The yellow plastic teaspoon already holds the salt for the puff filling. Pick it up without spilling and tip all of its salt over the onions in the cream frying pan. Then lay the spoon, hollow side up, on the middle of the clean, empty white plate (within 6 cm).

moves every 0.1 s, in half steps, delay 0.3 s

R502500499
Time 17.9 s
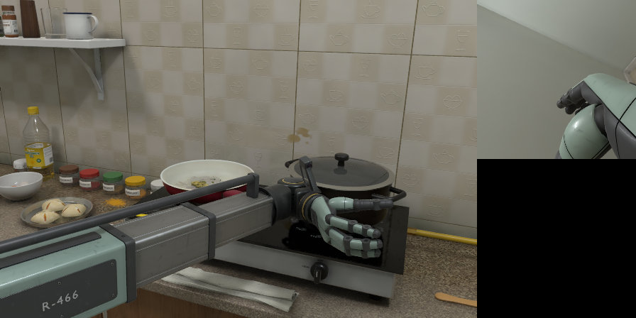C518 R560578416586483453454510412096t515488623i521606624m504606625r487607622e513586447

hold
Ri501500500r500489501
R501498497i502500500m501500500r500458494
Rm502500500r502437467
Rm502500500r503452448
Ri501500500r502481459
Rr501497481
Rr500499493
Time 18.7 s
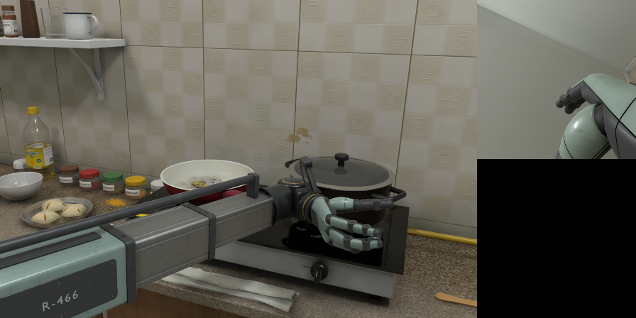C518 R561578416586482453454510412096t515488623i523605624m505606625r489548601e513586447

Ri500498501r500500495
R503492501500496500500t500504501i500493501m500496500
R507482502499492498500t500507501i500490501m500493500
R512460504498482494500t500509501i500490500m500490500
R518438508497472491500t500510501i500490500m500490500
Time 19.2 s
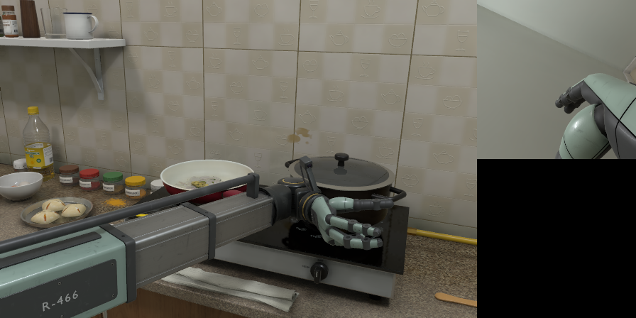C518 R561578416586482453454510412096t515488623i524605624m506606625r490540568e513586446

R522418513493460488500t500510500i500490500m500490500
R520406520491454486500t500511500i500490500m500490500
R515400529488452485500t500510500i500490500m500489500
R507402536486452486500t500510500i500490500m500489500
R500406545484452485500t500510500i500489500m500489500
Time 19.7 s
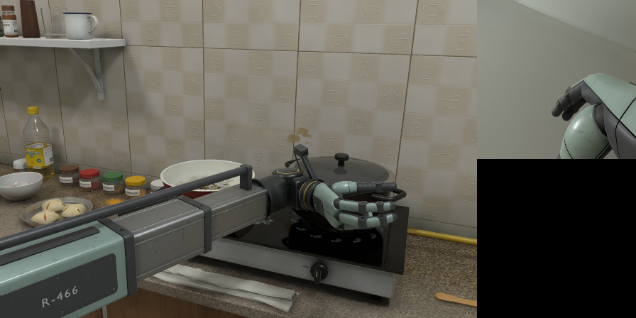C518 R564567418592477468470510405070t515503625i524586626m506591625r490540566e510581444

R492410552482452485500t500510500i500489500m500489500
R484414559480452486500t500510500i500489500m500489500
R477418564478452487500t500510500i500494500m500489500
R468424569476454486500t500510500i500496500m500495500
R461430574476454486500t500504500m500496500
